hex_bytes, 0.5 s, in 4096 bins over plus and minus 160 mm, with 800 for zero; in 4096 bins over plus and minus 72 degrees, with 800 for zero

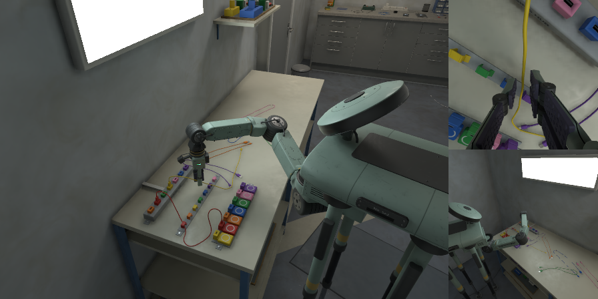R -119 885 1028, 0 100 0, -20 0 98, 20. Base. Camera 1810, 0 57 82, 100 1 0

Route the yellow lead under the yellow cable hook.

800800800800800800FFF800800800
